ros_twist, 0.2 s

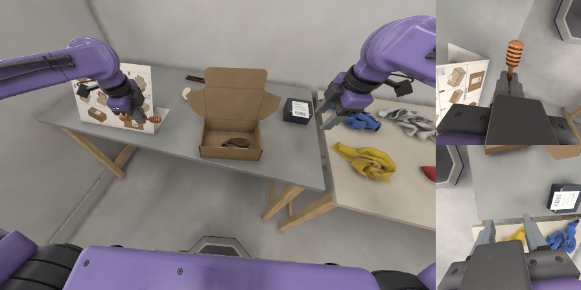R 488 -290 258, 17 0 -98, 98 0 17, 52. L 489 289 218, 17 0 -98, -98 0 -17, 7. Base. Head 4 53. Camera 124 5 576, 60 4 -80, 7 -100 0

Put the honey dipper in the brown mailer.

right_twist: {linear: {x: 0.000, y: 0.000, z: -0.084}, angular: {x: 0.00, y: 0.00, z: 0.00}}
right_gripper: {position: 0.052}
left_twist: {linear: {x: 0.000, y: 0.000, z: -0.085}, angular: {x: 0.00, y: 0.00, z: 0.00}}
left_gripper: {position: 0.000}
cmd_vel: {linear: {x: 0.000, y: 0.000}, angular: {z: 0.00}}
head: {pan: 0.00, tilt: 0.00}
